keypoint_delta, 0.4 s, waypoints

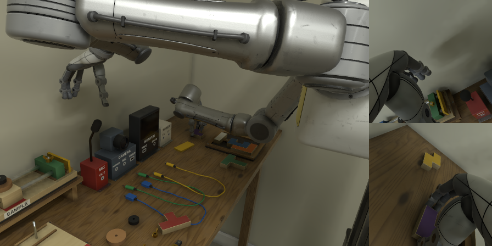R 89 601 1310, 0 100 -1, 51 1 86, 54, tips 13 14 134, 26 84 135, 7 84 135, -11 45 64. L -250 292 822, 0 100 0, 91 0 -42, 104, tips 9 10 133, 25 -112 135, 6 -113 135, -11 -113 131. Base. Camera 621, 2 40 92, 100 -6 0

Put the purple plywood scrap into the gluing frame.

R502475499509501513493501488t501520497i499488498m500489497r500501498 L500500500500500500500500500 B500500500
